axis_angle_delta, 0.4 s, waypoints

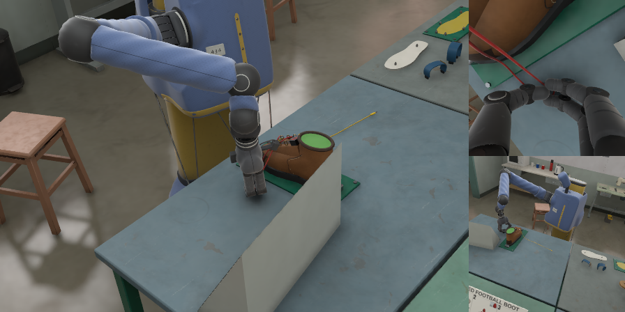R 748 -264 812, -15 10 -98, 94 -29 -17, 0, tips 0 -7 158, 15 6 161, -15 4 160. Base. Camera 1942 -880 1911, -73 35 -59, 49 87 -9

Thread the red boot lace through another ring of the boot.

position: 0.0 -0.2 0.1; thumb: 0.0 0.2 -0.1; index: 0.0 -0.4 -0.3; middle: 0.0 -0.3 -0.2
base: 0.0 0.0 0.0
